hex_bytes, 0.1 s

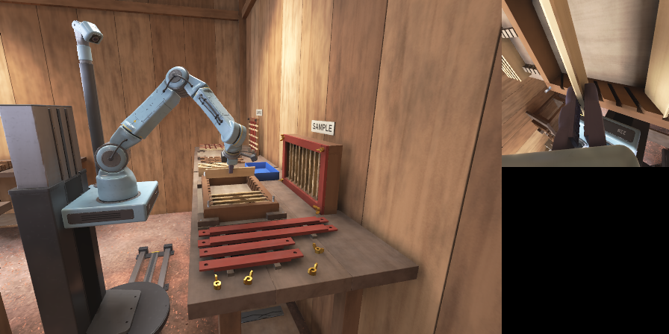R -87 250 997, -12 85 52, 19 53 -83, 6. Base. Camera 391, 0 23 97, 100 0 0

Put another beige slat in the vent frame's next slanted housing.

81A8F07748638047FCFFF800800800
